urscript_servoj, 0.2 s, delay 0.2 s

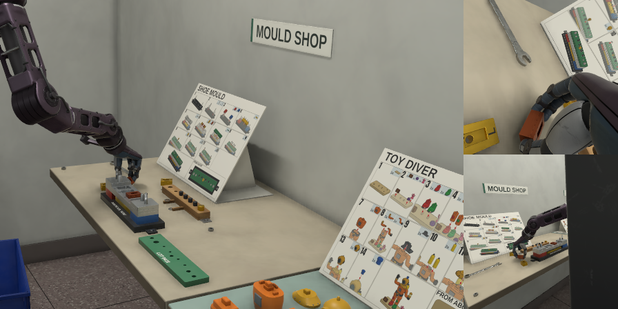R joints 6 28 -43 86 12 -37 14, 407 -109 28, 4 -6 -100, 87 49 0, 30, tips 13 17 104, 20 59 105, 6 60 105, -9 34 48, -18 35 43. Torso joints 855. Base. Camera -188 -1756 594, 48 84 -27, 87 -49 4
servoj([0.1065, 0.4881, -0.7505, 1.5091, 0.2121, -0.6454, 0.2468])
rq_move(161)
set_thumb([0.013, 0.017, 0.104])
set_index([0.020, 0.059, 0.105])
set_middle([0.006, 0.060, 0.105])
set_ring([-0.009, 0.034, 0.048])
set_little([-0.018, 0.035, 0.043])
set_torso([0.855])
set_base([0.000, 0.000, 0.0000])

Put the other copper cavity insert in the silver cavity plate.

servoj([-0.0303, 0.2533, -0.6543, 1.4518, -0.5660, -0.7546, 0.3618])
rq_move(207)
set_thumb([0.014, 0.028, 0.102])
set_index([0.020, 0.054, 0.104])
set_middle([0.005, 0.054, 0.104])
set_ring([-0.009, 0.035, 0.047])
set_little([-0.018, 0.034, 0.043])
